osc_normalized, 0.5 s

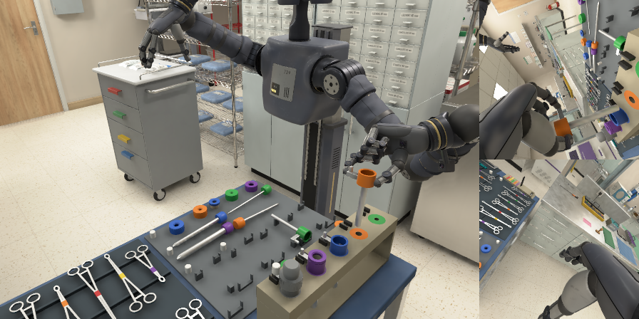R 540 6 393, 0 0 -100, 100 0 0, 96, tips 15 -12 123, 21 106 124, 4 106 125, -13 107 122, -28 104 102. L 415 582 251, 93 13 -35, -15 99 -1, 31, tips 15 -16 124, 16 -80 126, 6 -45 63, -10 -42 56, -22 -41 51. Base. Camera 924 926 590, -49 -74 -46, -83 56 -3

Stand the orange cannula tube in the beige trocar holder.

[0.000, 0.000, 0.000, 0.000, 0.000, 0.000, -1.00, 0.000, 0.000, 0.000, 0.000, 0.000, 0.000, 0.000, 0.000, 0.000, 0.000, 0.000, 0.000, 0.000, 0.000, 0.000, -0.012, 0.005, -0.050, 0.029, -0.025, -0.022, 0.68, 0.000, 0.000, 0.000, 0.000, 0.000, 0.000, 0.000, 0.000, 0.000, 0.000, 0.000, 0.000, 0.000, 0.000, 0.000, 0.000, 0.000, 0.000]
